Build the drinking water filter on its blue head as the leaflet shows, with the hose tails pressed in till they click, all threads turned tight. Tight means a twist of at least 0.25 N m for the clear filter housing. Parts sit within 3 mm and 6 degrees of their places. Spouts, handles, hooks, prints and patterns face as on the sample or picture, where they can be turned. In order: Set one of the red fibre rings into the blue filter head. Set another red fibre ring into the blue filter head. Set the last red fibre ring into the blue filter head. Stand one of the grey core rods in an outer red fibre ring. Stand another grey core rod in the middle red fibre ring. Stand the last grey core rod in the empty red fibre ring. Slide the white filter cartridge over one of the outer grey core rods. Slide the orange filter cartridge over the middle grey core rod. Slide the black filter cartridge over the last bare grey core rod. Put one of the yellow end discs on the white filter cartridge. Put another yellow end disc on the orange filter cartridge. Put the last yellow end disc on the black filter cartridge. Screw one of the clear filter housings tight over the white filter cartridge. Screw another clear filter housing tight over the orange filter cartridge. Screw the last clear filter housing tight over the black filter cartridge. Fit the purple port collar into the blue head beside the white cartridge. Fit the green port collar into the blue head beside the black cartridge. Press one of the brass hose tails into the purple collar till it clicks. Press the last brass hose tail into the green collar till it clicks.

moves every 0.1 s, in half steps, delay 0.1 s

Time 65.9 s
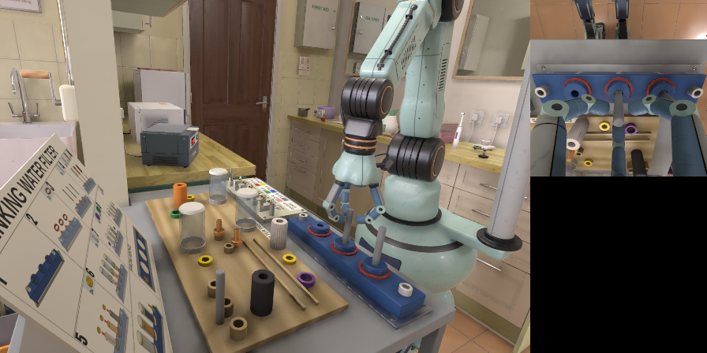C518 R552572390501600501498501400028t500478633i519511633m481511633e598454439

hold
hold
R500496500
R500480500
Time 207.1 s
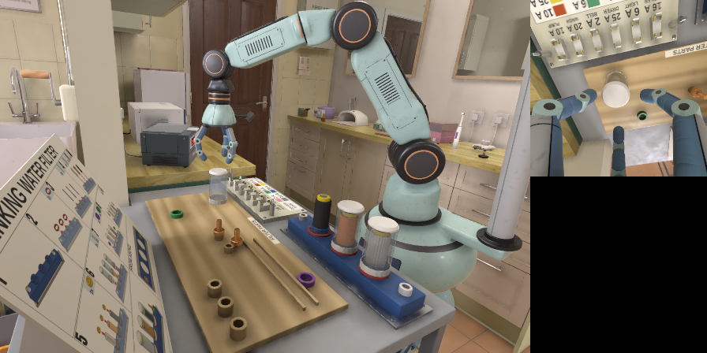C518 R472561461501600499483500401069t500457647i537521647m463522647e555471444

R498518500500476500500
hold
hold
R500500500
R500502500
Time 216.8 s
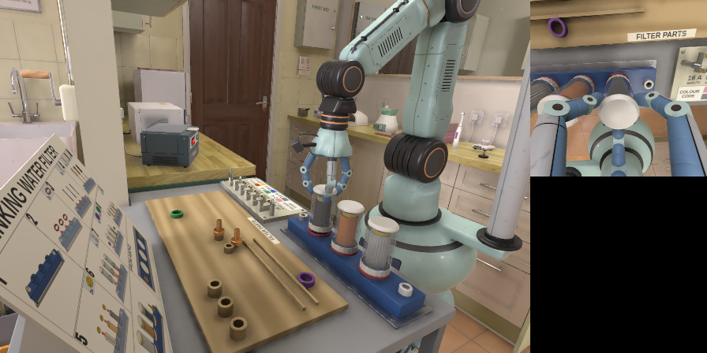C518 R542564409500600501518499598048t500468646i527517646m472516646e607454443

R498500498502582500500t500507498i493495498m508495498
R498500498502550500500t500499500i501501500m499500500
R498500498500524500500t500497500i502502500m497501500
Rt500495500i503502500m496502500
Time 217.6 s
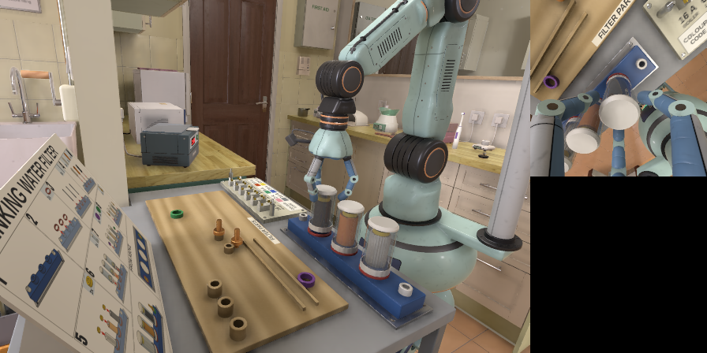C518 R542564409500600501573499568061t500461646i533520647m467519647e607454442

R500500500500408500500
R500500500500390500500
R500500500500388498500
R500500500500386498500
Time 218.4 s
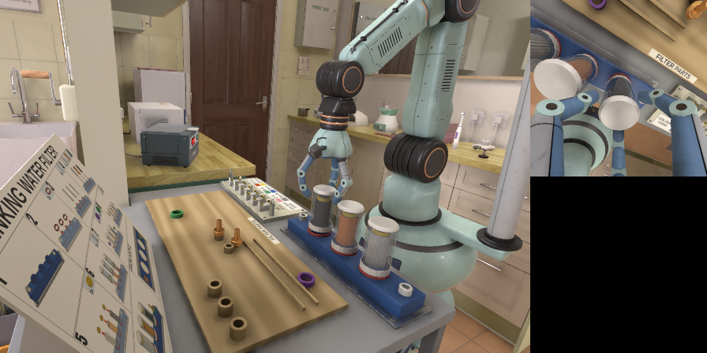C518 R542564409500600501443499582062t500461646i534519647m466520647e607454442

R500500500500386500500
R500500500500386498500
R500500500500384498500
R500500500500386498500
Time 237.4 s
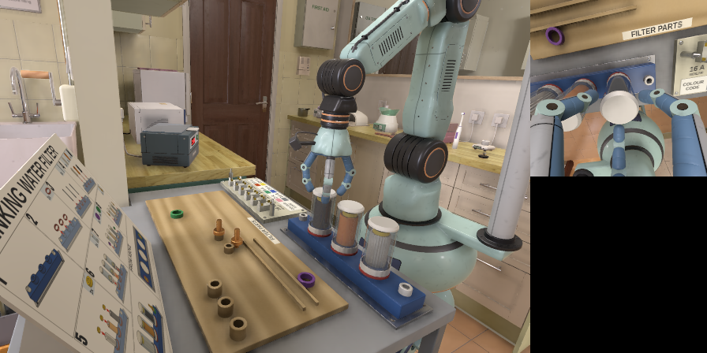C518 R542562409500600501518499598064t500460647i535520646m466520647e608454443

R496462485500460498500t500505500i496498500m504497500
R490468466500442498500
R483476445500432500500t500505500i496498500m504497500
R476484426498434500500t500505500i496498500m504497500
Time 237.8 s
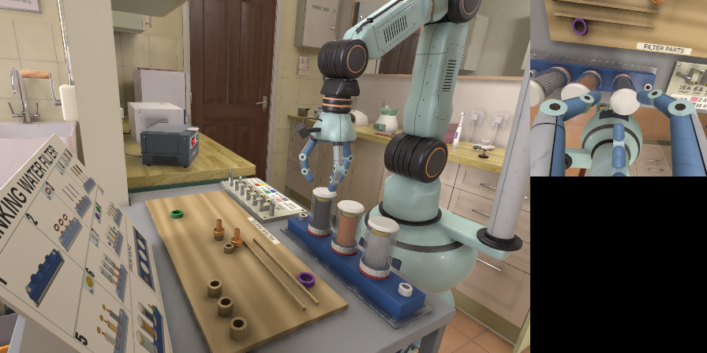C518 R541554404500600501484499599056t500464647i532518646m469518647e609454444

R475492418498436500500t500504500i496498500m504498500
R478500424500440500500t500505499i494496499m506496499
R481506433498438500500t500502500i498499500m502499500
R482514443498434500500
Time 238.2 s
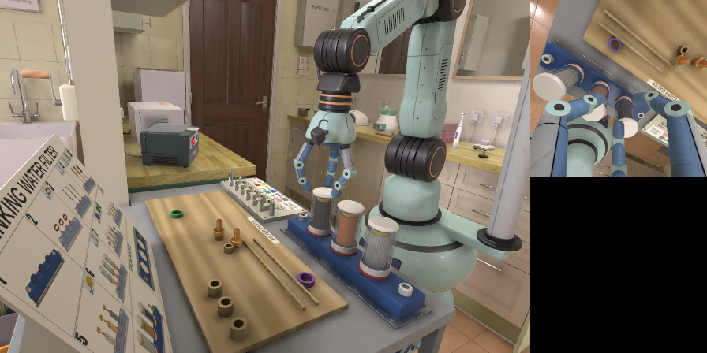C518 R536553387500600501440499580045t500469646i527515646m474515646e598454439

R485522449498430500500t500499500
R486532454498428500500
R487542460498428500500
R488554466498428500500
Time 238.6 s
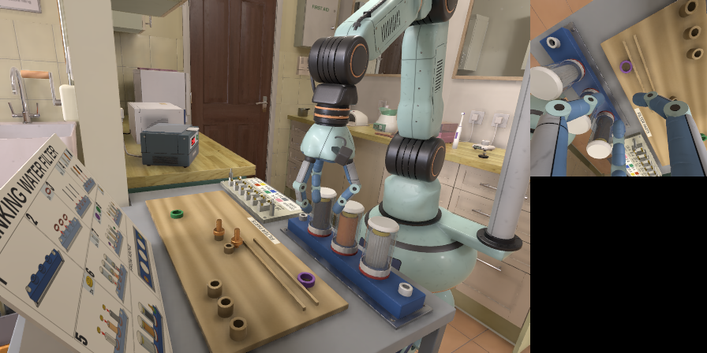C518 R532559376500600500408500538046t500469646i527516646m474515646e590456431

R492564473498428500500
R495572479500430500500
R496578483500432500500
R497576490498440500500
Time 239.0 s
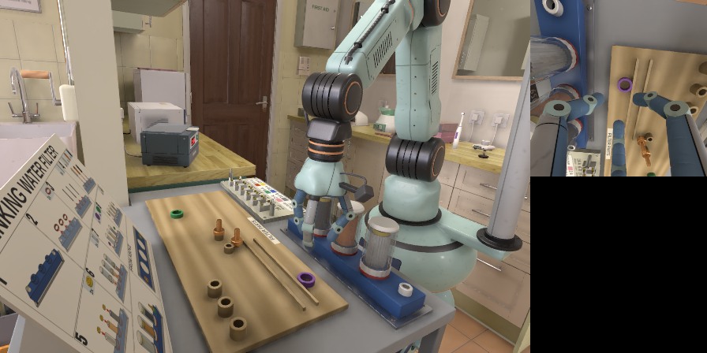C518 R531573370500600501401500485046t500469646i527516646m474515646e582460423

R499566496498452500500
R500546500500466500500
R500528500500480500500
R500512500
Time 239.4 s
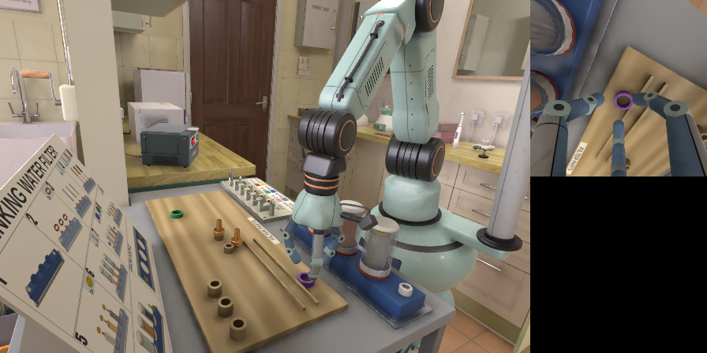C518 R531586369500600501411501455046t500469646i527516646m474515646e575464416

hold
hold
R500510498
R500522498500498500500
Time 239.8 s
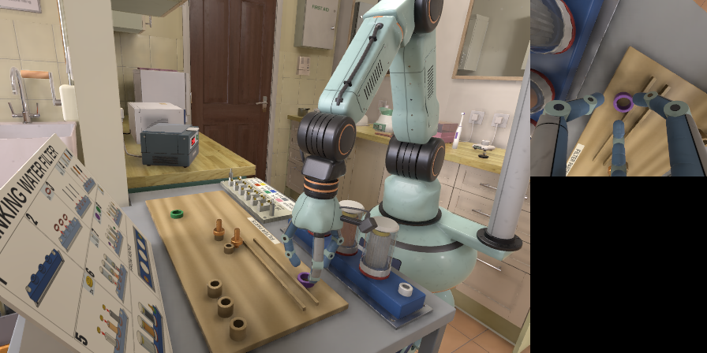C518 R530587369500600500412501453046t500469646i527516646m474515646e574465416

R500524500
R500520500t500504500i496498500m504498500
R498512498498500502500
R496504497t500504500i496498500m504498500
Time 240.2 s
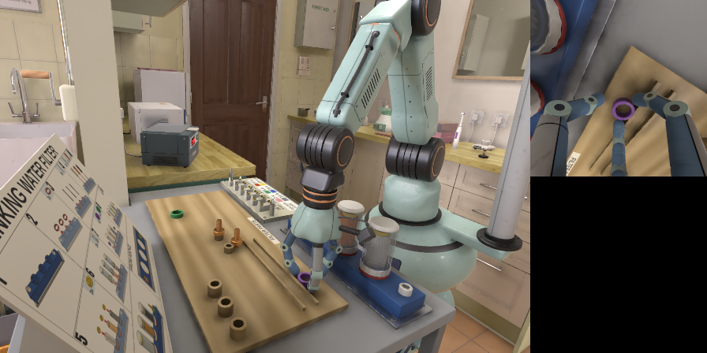C518 R530592369500600500412500452042t500471646i525515646m475515646e572466414

R496500499500500500500t500504500i496498500m504497500
Rt500504500i496498500m504497500
Rt500504500i500499500m501499500
Rt500504500i501500500m500501500
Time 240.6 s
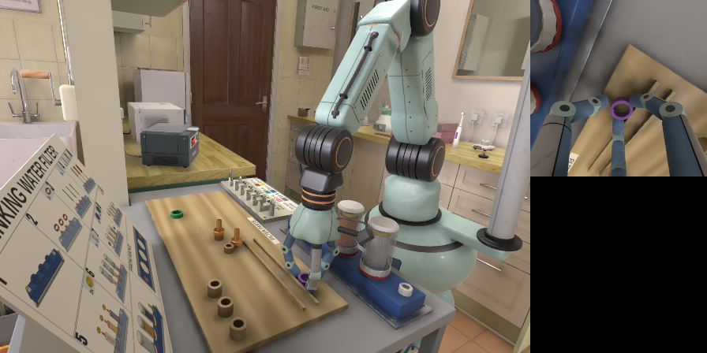C518 R530592369500600500412500452034t500476646i522513647m478512647e572467413

R500502500t500504501
Rt500504501
Rt500505500
Rt500506500
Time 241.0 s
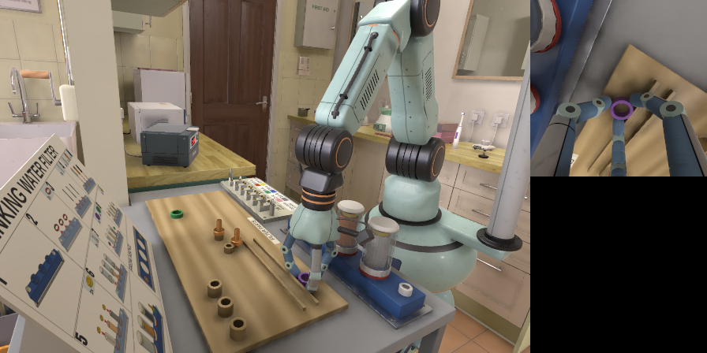C518 R530592369500600500412500452032t500480647i523513647m478513647e572467413

Rt500507499
Rt500503498i495498498m504497498
Rt500505497i491495497m508495497
Rt500508496i487493495m512493495
Rt500509496
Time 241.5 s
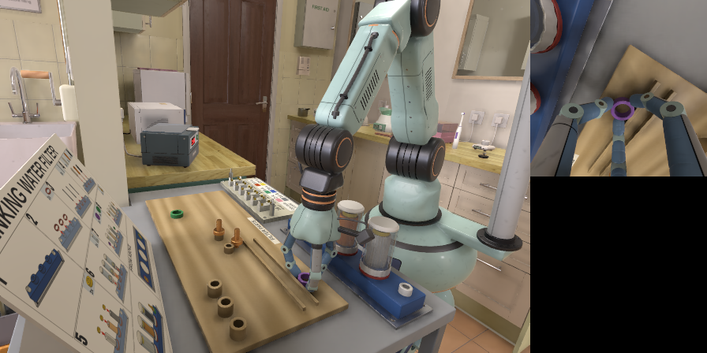C518 R530592369500600500412500452029t500483647i522513646m479512646e572467413

Rm511496496
hold
R500496500
R500480500
R500458498500498500500
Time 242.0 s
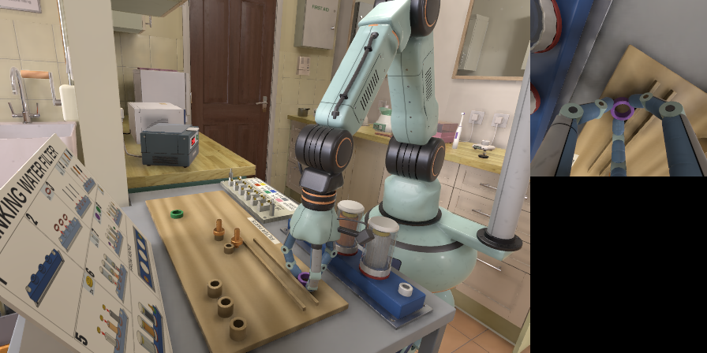C518 R530592369500600500412500452027t500483646i522512646m480511646e572467413

R502432498500492500500
R506412499500488500500
R512404498500484500500
R521402495500480500500
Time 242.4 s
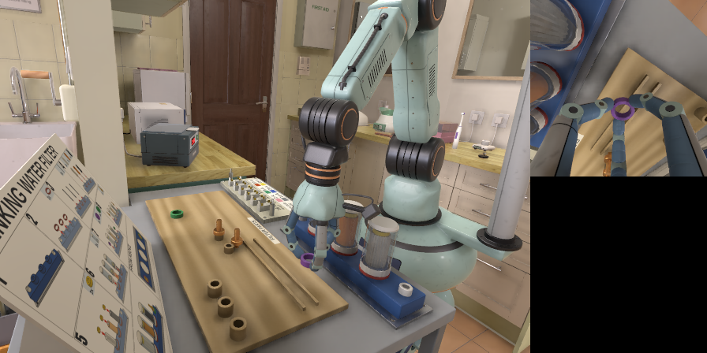C518 R530578368500600500415500447027t500484646i522512646m480512646e578462419

R536410489500478500500
R551418485500476498500
R567438481502474498500
R582458477502474498500
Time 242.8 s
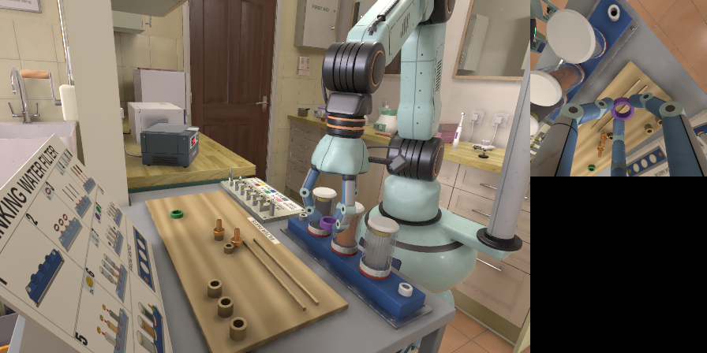C518 R538558366500600499425499434027t500484646i522512646m480512646e588457428

R592480474500476500500
R595498473500480500500
R590516474500480498500
R580534475500478498500
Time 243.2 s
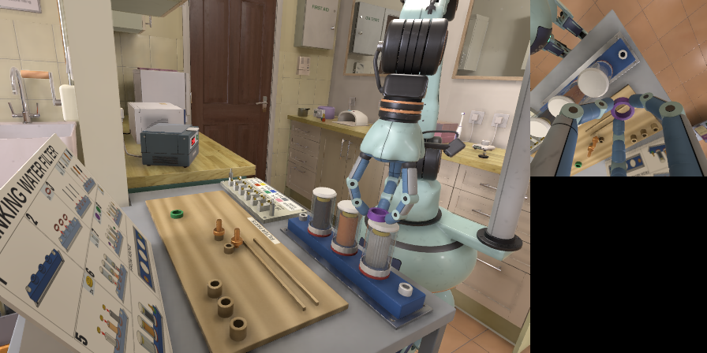C518 R557553361499600500438499422027t500484646i522512646m480512646e593455433

R551562485500480498500
R521586493498482498500t500507497i489493496m511496496
R504588499498484498500
R500574500500488498500
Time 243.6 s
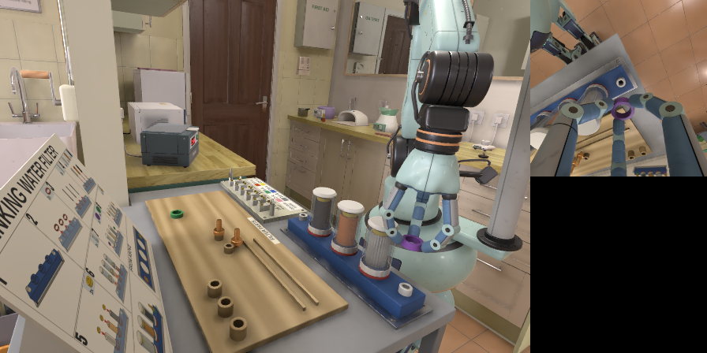C518 R569565357499600500451500413027t500484646i522512646m480512646e592456428

R500554500500492500500i488493495
R500536500498494500500
R500516500
hold
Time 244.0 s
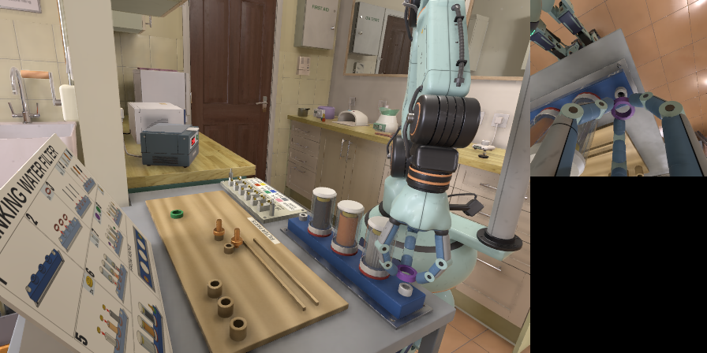C518 R569577357500600500457500410027t500484646i523512647m481513646e589459421

hold
R500500500i487494494
R502504500502500502500
R504506501504500503500
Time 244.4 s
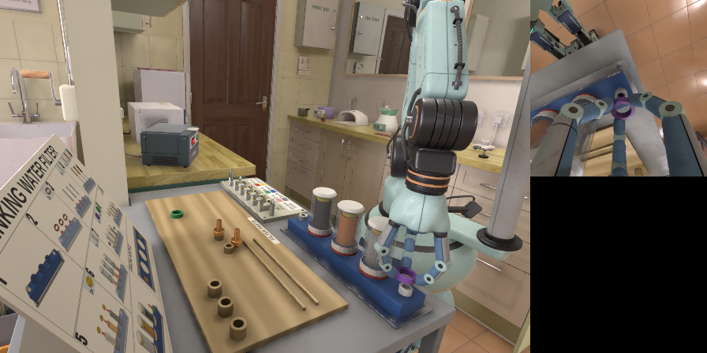C518 R569578357500600500457500410027t500484646i523512646m480513646e589459421

R504508501504500503500
R504508501506500503500
R506508501506500503500
R506508501504500503500t501507497i488495495m510495496
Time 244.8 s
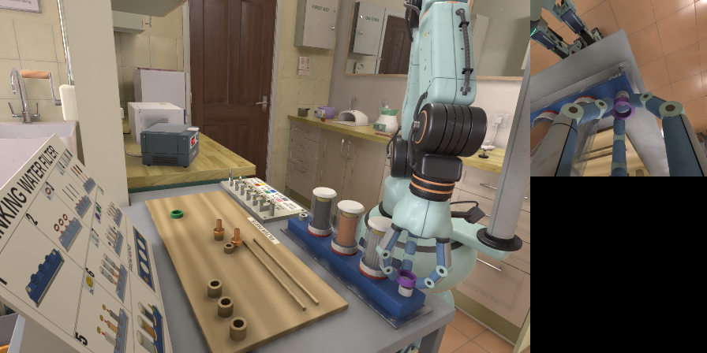C518 R570580357498600504457502410027t500484646i523512646m480513646e589459419

R504510501504500503500
R502510500506500503500
R500510498506500503500
R500510498506500503500
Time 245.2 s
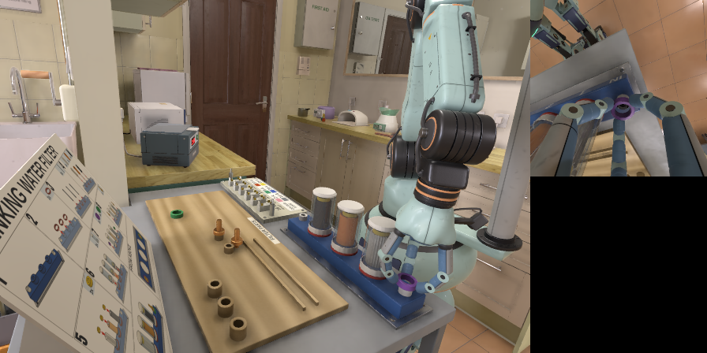C518 R571582357496600507457505410027t500484646i522512646m480512646e588460416

R500510498506500503500
R500510500504500503500
R500512500504500503500
R500512500
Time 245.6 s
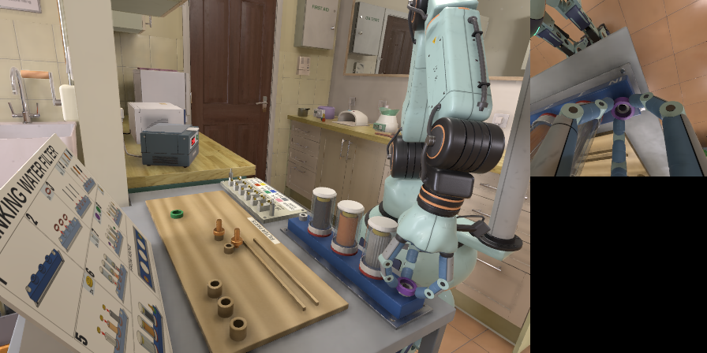C518 R571584357494599511457507410027t500484646i523512646m480512646e588461413

R500512498
R500510500
R500498500
R498498502
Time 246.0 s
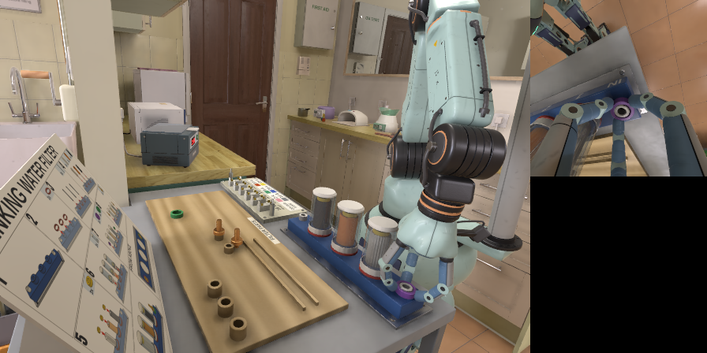C518 R571586357494599511457507410027t500484646i522512645m480512646e587462411

hold
hold
hold
hold
Rt501504498i492496498m506497498
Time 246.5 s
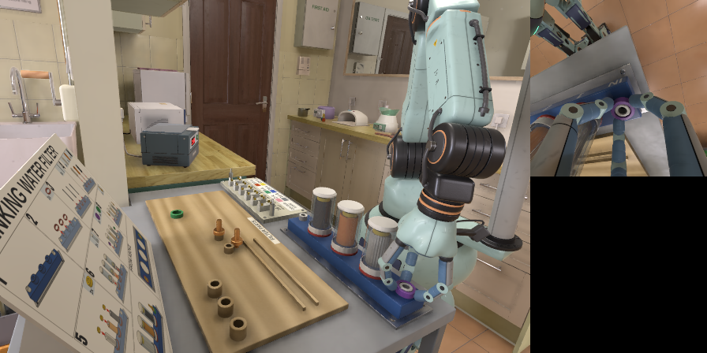C518 R571586357494599511457508410027t500484646i522512646m480512646e587462411

Rt500501500i498499500m502499500
R498498500t500498500i501501500m499501500
Rt500496500i503502500m497502500
R500500500t500491500i505503500m494503500
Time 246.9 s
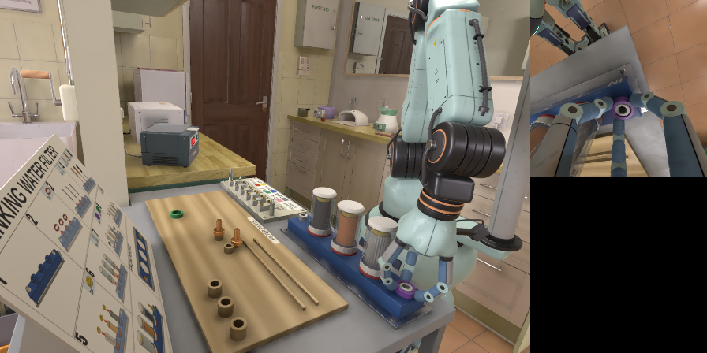C518 R571586357494599511457508410031t500482647i524513646m479512647e587462411

Rt500487500i508506500m492504500
Rt500490500i505503500m496502500
Ri499500500
hold
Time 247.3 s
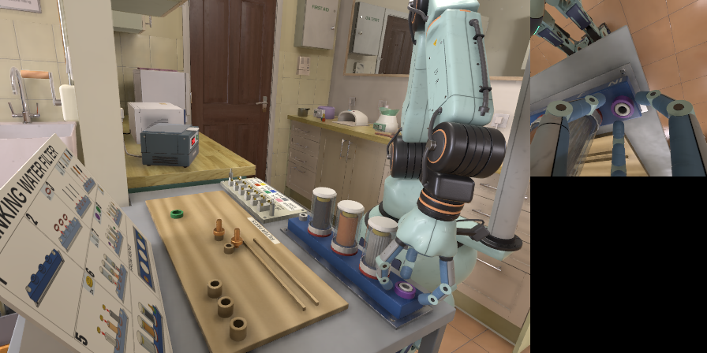C518 R571586357494599511457508410049t500470647i530517646m473516647e588462411

hold
R500478500
R500450500t500499500i500500501
R500422502500498500500
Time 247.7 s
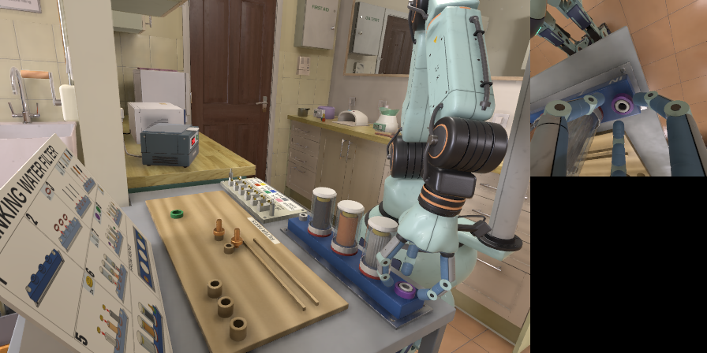C518 R571582357494599511457508410047t500469647i527515646m473516647e588461413

R500402502500494500500
R500392500498494498500
R494394503498494498500
R469416520500494498500
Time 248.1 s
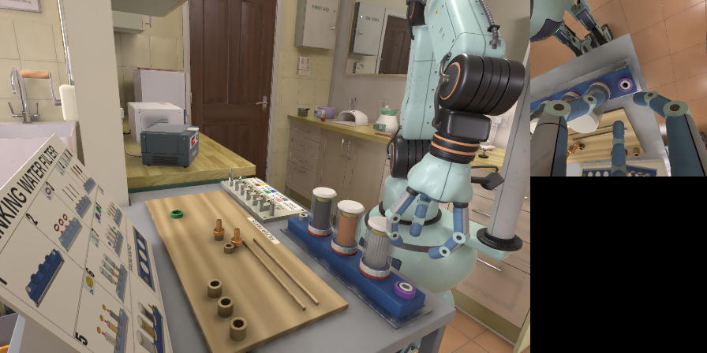C518 R571560357494599510461506408048t500468647i528516647m473516647e592457425

R443442537500492498500
R421470548498492498500
R410492554498494500500
R407500558500494500500
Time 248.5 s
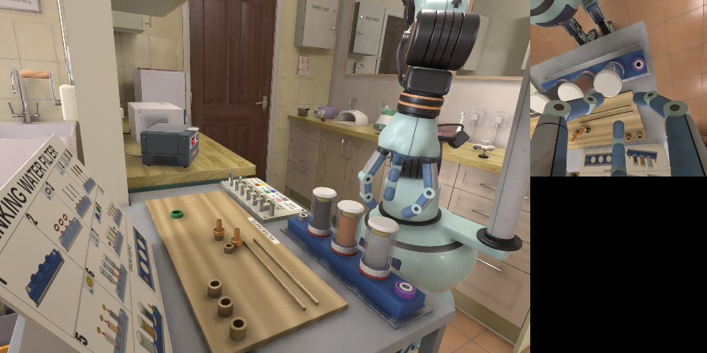C518 R557550366495600508466506406048t500468647i528516647m473516647e594455435

R405500558500494500500
R406502556500494502500
R408502556500494502500
R405502558500494500500
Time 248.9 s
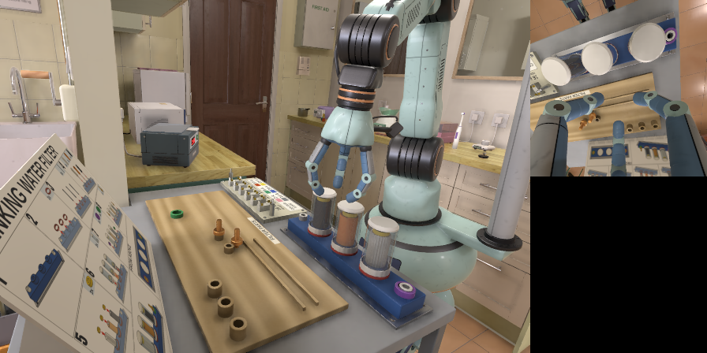C518 R537550378495600507470505405048t500468647i528516647m473516647e594455435

R403502557500494500500
R405502558500494500500
R403502559498494500500
R403502557498494502500
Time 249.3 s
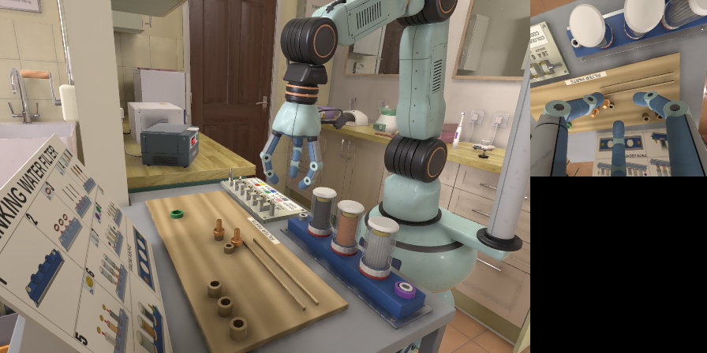C518 R516549391496600505475504403048t500468647i528516647m473516647e589456432

R403502557500494502500
R405502558500494500500
R405502558500494500500
R403502557500492500500
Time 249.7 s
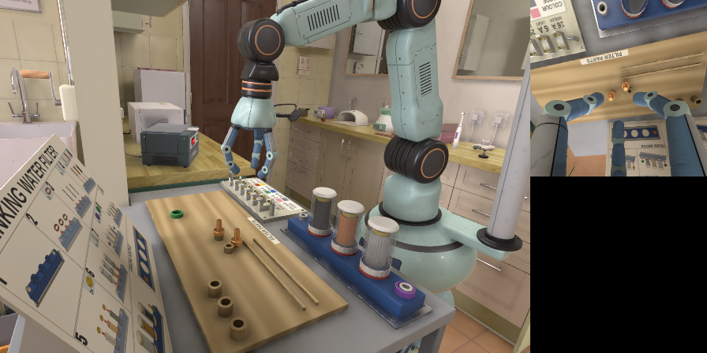C518 R495550404497600504480503402048t500468647i528516647m473516647e578460430

R405500558500492500500
R406502556500494500500
R405506558500494500500
R408518556498494500500
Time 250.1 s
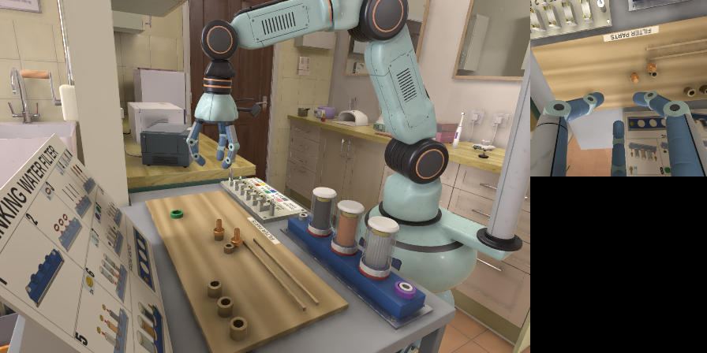C518 R475550417498600503485503401048t500468647i528516647m473516647e562467430

R412534553498492500500
R421556548498492500500
R432576541498492500500
R450590529500492500500
